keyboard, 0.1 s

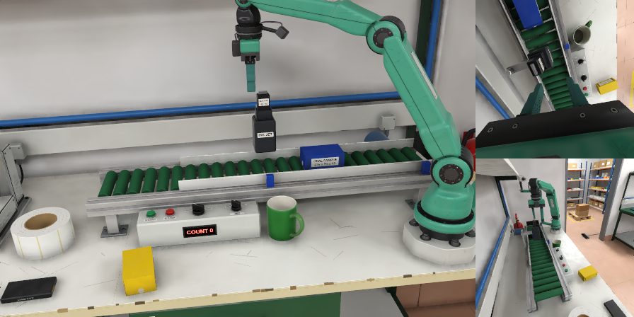R 20 319 1166, 0 100 0, -1 0 -100, 46. Camera 697, -2 42 91, 100 5 0

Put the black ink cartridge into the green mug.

> d6 f11 w6 q1
